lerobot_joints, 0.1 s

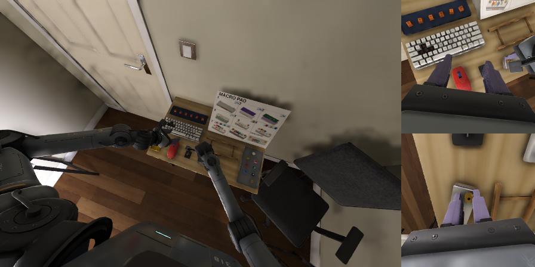R joints 9 -7 -42 75 -8 -86 128, 372 64 48, 0 0 -100, 98 20 0, 22. L joints 31 74 -71 125 -21 -32 -103, 405 251 201, 51 -29 -81, -50 -87 0, 60. Torso joints 635. Base. Camera 213 19 902, 34 12 -93, 34 -94 0
{"right_j1.pos": 8.7, "right_j2.pos": -7.1, "right_j3.pos": -41.6, "right_j4.pos": 75.2, "right_j5.pos": -7.7, "right_j6.pos": -86.4, "right_j7.pos": 128.1, "right_grip.pos": 23, "left_j1.pos": 31.2, "left_j2.pos": 74.3, "left_j3.pos": -71.5, "left_j4.pos": 125.0, "left_j5.pos": -20.7, "left_j6.pos": -31.9, "left_j7.pos": -103.5, "left_grip.pos": 64, "t1.pos": 634.7, "forward.pos": 0.0, "left.pos": 0.0, "turn_left.pos": 0.0}

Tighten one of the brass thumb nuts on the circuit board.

{"right_j1.pos": 10.3, "right_j2.pos": -6.7, "right_j3.pos": -39.2, "right_j4.pos": 75.1, "right_j5.pos": -25.9, "right_j6.pos": -87.0, "right_j7.pos": 116.4, "right_grip.pos": 23, "left_j1.pos": 31.3, "left_j2.pos": 74.3, "left_j3.pos": -71.4, "left_j4.pos": 124.9, "left_j5.pos": -20.8, "left_j6.pos": -31.8, "left_j7.pos": -103.5, "left_grip.pos": 64, "t1.pos": 634.7, "forward.pos": 0.0, "left.pos": 0.0, "turn_left.pos": 0.0}
